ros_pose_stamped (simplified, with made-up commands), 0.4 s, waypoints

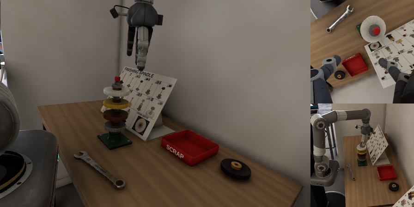R 414 279 334, 2 5 -100, 24 97 5, 96, tips 0 -67 176, 30 125 157, 0 53 178, -30 125 157. Camera 199 -324 374, 42 86 -28, 91 -41 11
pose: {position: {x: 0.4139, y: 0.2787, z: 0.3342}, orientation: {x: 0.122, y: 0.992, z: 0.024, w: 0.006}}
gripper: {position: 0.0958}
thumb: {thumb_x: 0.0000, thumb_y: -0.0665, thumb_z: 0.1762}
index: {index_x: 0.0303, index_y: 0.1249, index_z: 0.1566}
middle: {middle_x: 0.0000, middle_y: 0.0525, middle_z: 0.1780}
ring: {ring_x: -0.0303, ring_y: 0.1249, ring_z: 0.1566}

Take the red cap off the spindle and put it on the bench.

pose: {position: {x: 0.3643, y: 0.3434, z: 0.3295}, orientation: {x: 0.155, y: 0.987, z: 0.033, w: 0.007}}
gripper: {position: 0.0621}
thumb: {thumb_x: 0.0000, thumb_y: -0.0518, thumb_z: 0.1761}
index: {index_x: 0.0303, index_y: 0.1248, index_z: 0.1566}
middle: {middle_x: 0.0000, middle_y: 0.0318, middle_z: 0.1603}
ring: {ring_x: -0.0303, ring_y: 0.1248, ring_z: 0.1566}
